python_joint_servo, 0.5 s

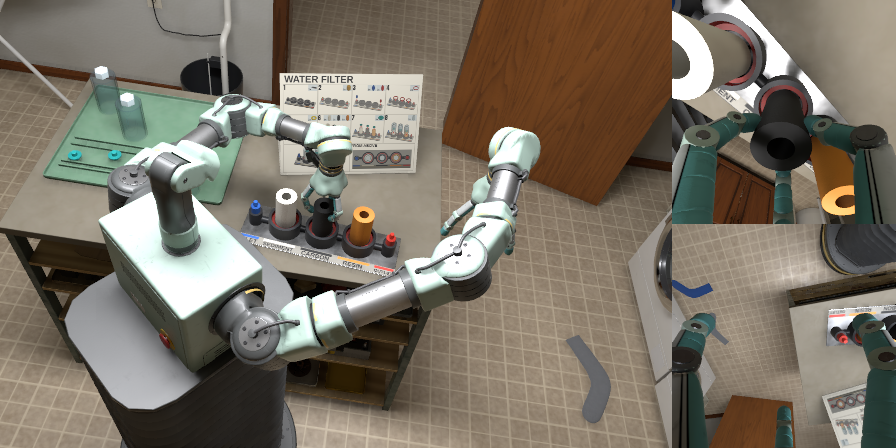R joints 117 31 -108 60 -111 122 75, 599 -285 321, 0 0 -100, 0 100 0, 142, tips 0 -82 147, 71 41 147, -71 41 147. L joints 80 24 -77 101 -141 126 51, 484 80 125, -1 0 -100, 94 35 -1, 48, tips 0 30 146, 29 -17 147, -27 -16 147. Torso joints 382. Base. Camera -267 -609 1321, 48 41 -78, 73 -68 9
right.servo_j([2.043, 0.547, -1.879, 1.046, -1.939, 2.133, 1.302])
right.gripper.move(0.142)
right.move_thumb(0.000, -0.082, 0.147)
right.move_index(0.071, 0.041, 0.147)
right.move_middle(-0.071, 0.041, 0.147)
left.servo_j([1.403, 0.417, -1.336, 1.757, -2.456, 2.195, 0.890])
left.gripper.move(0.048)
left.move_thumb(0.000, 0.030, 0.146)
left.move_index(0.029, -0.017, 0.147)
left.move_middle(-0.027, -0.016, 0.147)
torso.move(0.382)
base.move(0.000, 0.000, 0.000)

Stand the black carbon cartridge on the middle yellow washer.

left.servo_j([1.403, 0.417, -1.337, 1.756, -2.457, 2.195, 0.890])
left.gripper.move(0.068)
left.move_thumb(0.000, 0.042, 0.147)
left.move_index(0.038, -0.022, 0.147)
left.move_middle(-0.037, -0.022, 0.147)
